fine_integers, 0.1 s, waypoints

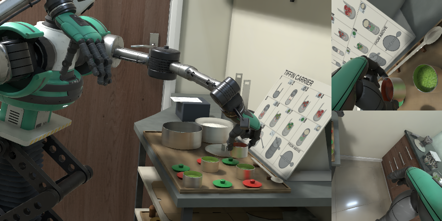R 327 -335 311, -1 1 -100, 98 -18 -1, 96, tips 15 -12 123, 21 106 124, 4 106 125, -13 107 122, -28 104 102. L 637 82 83, -25 36 -90, -76 -64 -5, 30, tips 15 -14 124, 15 -76 125, 6 -43 70, -10 -41 62, -21 -40 56. Base. Camera 838 -1458 535, -26 94 -23, 95 29 8
32694,-33498,31123,-24042,-20044,91,9600,1496,-1205,12306,2111,10567,12423,396,10635,12532,-1254,10671,12162,-2815,10438,10222,63715,8195,8308,-25948,11910,5643,3021,1513,-1435,12448,1476,-7576,12525,623,-4336,6999,-967,-4052,6209,-2090,-3955,5607,0,0,0

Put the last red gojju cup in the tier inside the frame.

32665,-33440,31112,-24048,-20048,99,9600,1492,-1200,12307,2112,10562,12425,393,10631,12533,-1256,10665,12164,-2816,10434,10224,61984,13297,12298,-25953,11930,5699,1525,1607,-2997,12250,1628,-6085,12308,623,-4336,6699,-968,-4054,5944,-2087,-3975,5375,-2,9,8
